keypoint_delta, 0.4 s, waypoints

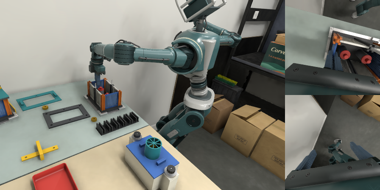R 456 396 1565, 0 100 0, 97 0 -23, 110. L -214 520 1014, 0 100 1, 60 1 -80, 3. Base. Camera 613, 5 49 87, 99 -11 0

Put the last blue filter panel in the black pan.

R500500500 L500501500508500489492500511 B500500500
